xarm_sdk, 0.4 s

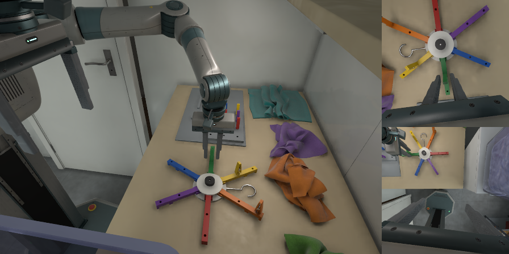R 412 -53 358, 0 0 -100, 0 -100 0, 128. L 640 243 52, 0 0 -100, -98 -20 0, 30. Base. Camera 753 -278 592, -27 74 -62, 95 32 -3
right.set_servo_cartesian([411.6, -53.4, 357.9, 179.9, 0.1, 0.0])
right.set_gripper_position(850)
left.set_servo_cartesian([640.1, 242.8, 51.7, 180.0, -0.1, -78.7])
left.set_gripper_position(200)
base.move(0.0, 0.0, 0.0)

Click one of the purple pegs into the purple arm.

right.set_servo_cartesian([411.6, -53.5, 357.8, 179.9, 0.1, 0.0])
left.set_servo_cartesian([635.7, 261.0, 94.5, 180.0, -0.1, -78.9])
